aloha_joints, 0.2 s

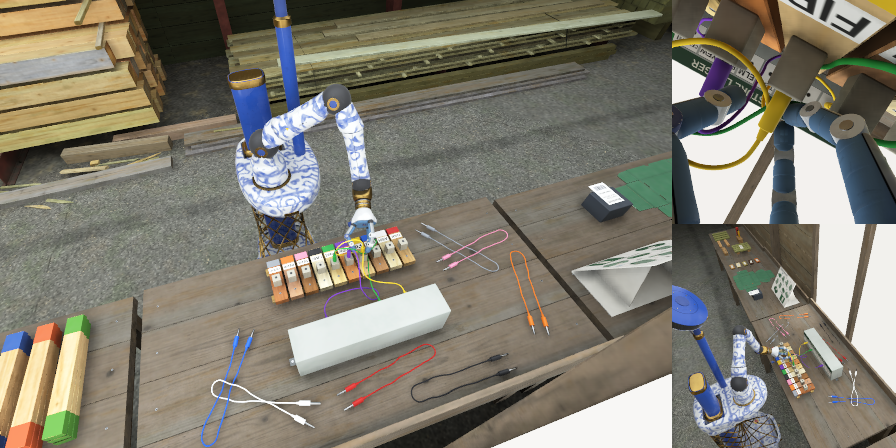R joints -68 50 -15 119 -99 54 78, 503 249 93, 89 -26 -37, 27 96 -2, 25, tips 0 -42 144, 7 4 146, -10 6 147. Torso joints 578. Base. Camera 1153 -43 1092, -61 17 -77, 31 95 -3
[-1.194, 0.867, -0.266, 2.076, -1.724, 0.947, 1.362, 0.18, 0.000, -0.042, 0.144, 0.007, 0.004, 0.146, -0.010, 0.006, 0.147, 0.578, 0.000, 0.000, 0.000]

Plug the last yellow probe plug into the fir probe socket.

[-1.194, 0.868, -0.265, 2.075, -1.723, 0.947, 1.362, 0.18, 0.000, -0.039, 0.146, 0.010, 0.006, 0.147, -0.010, 0.006, 0.147, 0.578, 0.000, 0.000, 0.000]
